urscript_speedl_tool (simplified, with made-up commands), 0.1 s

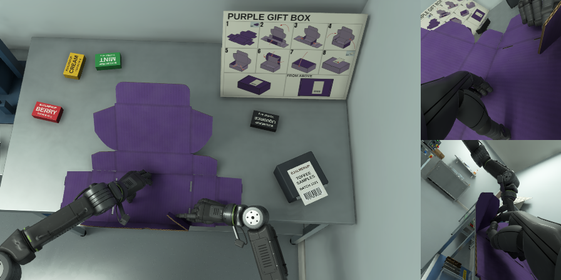R -45 1310 233, -57 82 10, -81 -57 14, 0, tips 27 66 79, 24 93 101, 5 34 54, -8 32 49, -19 32 46. L -209 1296 308, 1 100 1, -69 1 -73, 67, tips 12 2 105, 17 -77 106, 3 -80 105, -11 -81 102, -23 -81 89. Base. Camera 2160, 0 94 34, 100 -1 0

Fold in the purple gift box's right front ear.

right: speedl(in_tool([-0.003, 0.002, 0.001, -0.03, 0.03, -0.03]), a=5)
right: rq_move(254)
right: set_thumb([0.000, 0.000, 0.000])
right: set_index([0.000, 0.000, 0.000])
right: set_middle([0.000, 0.000, 0.000])
right: set_ring([0.000, 0.000, 0.000])
right: set_little([0.000, 0.000, 0.000])
left: speedl(in_tool([0.000, 0.000, 0.000, 0.00, 0.00, 0.00]), a=5)
left: rq_move(89)
left: set_thumb([0.000, 0.010, -0.002])
left: set_index([0.001, -0.022, -0.001])
left: set_middle([0.000, 0.000, 0.000])
left: set_ring([0.000, 0.000, 0.000])
left: set_little([0.000, 0.000, 0.000])
set_base([0.000, 0.000, 0.00])
